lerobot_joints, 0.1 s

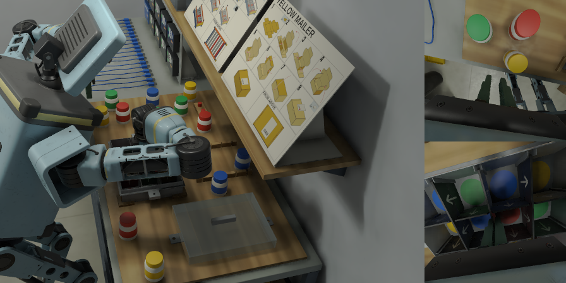R joints 130 40 -104 132 -87 79 -69, 361 -141 53, -1 0 -100, -35 -94 0, 2. L joints 119 63 -74 138 102 -101 -125, 348 251 131, 0 0 -100, -35 -94 0, 18. Torso joints 386. Base. Camera -316 -1271 1208, 51 59 -62, 79 -60 8
{"right_j1.pos": 130.0, "right_j2.pos": 40.1, "right_j3.pos": -103.6, "right_j4.pos": 132.2, "right_j5.pos": -86.9, "right_j6.pos": 79.4, "right_j7.pos": -69.1, "right_grip.pos": 2, "left_j1.pos": 118.6, "left_j2.pos": 62.9, "left_j3.pos": -74.2, "left_j4.pos": 137.5, "left_j5.pos": 101.7, "left_j6.pos": -100.6, "left_j7.pos": -124.5, "left_grip.pos": 17, "t1.pos": 386.5, "forward.pos": 0.0, "left.pos": 0.0, "turn_left.pos": 0.0}

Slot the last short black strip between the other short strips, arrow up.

{"right_j1.pos": 130.0, "right_j2.pos": 40.1, "right_j3.pos": -103.6, "right_j4.pos": 132.2, "right_j5.pos": -86.9, "right_j6.pos": 79.4, "right_j7.pos": -69.1, "right_grip.pos": 17, "left_j1.pos": 118.6, "left_j2.pos": 62.9, "left_j3.pos": -74.2, "left_j4.pos": 137.5, "left_j5.pos": 101.7, "left_j6.pos": -100.6, "left_j7.pos": -124.5, "left_grip.pos": 17, "t1.pos": 386.5, "forward.pos": 0.0, "left.pos": 0.0, "turn_left.pos": 0.0}
